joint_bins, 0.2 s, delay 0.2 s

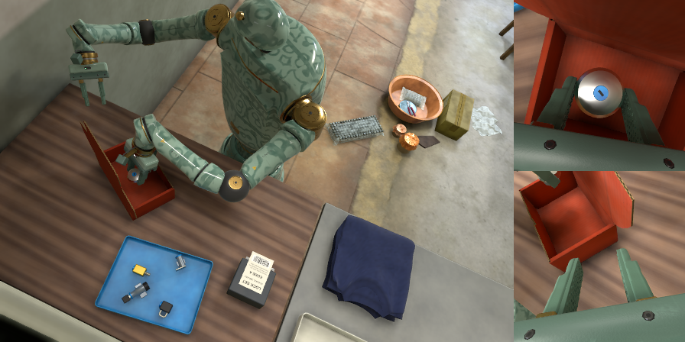R joints 59 43 -23 92 124 -104 -7, 580 -231 202, 25 71 -66, 94 -34 -1, 39. L joints 91 14 -78 86 101 -116 111, 583 40 136, 31 4 -95, 8 -100 -1, 50. Torso joints 262. Base. Camera 746 609 1226, -41 -30 -86, -80 58 18

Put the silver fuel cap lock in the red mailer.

128 128 128 128 128 128 128 91 121 117 122 129 124 132 132 92 128 128 128 128
